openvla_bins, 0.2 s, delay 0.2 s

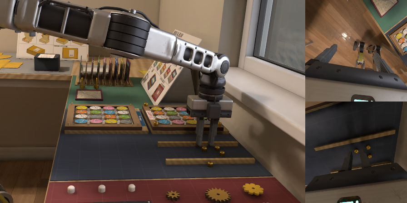R 142 106 957, -7 96 27, 98 2 19, 23. L -461 -254 1272, -7 96 27, 68 25 -69, 110. Base. Camera 384, 7 -96 -27

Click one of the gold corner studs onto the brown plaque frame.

128 130 128 128 128 128 54 128 128 128 128 128 128 255 128 128 128
